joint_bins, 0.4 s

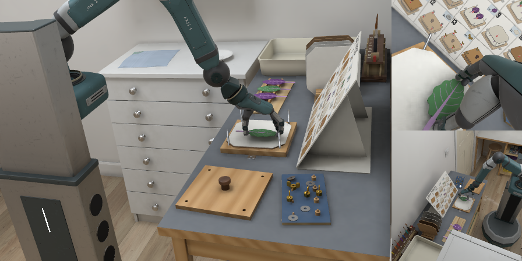R joints 72 50 110 -17 11, 249 -525 50, 11 3 -99, 15 -99 -1, 83, tips 16 0 125, 21 100 126, 4 96 125. Torso joints 723. Base. Camera -1010 -847 711, 83 35 -44, 33 -94 -12

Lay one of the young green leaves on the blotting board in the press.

128 131 127 127 128 214 128 128 128 128 128 128 128 128 128 128 128 128 128
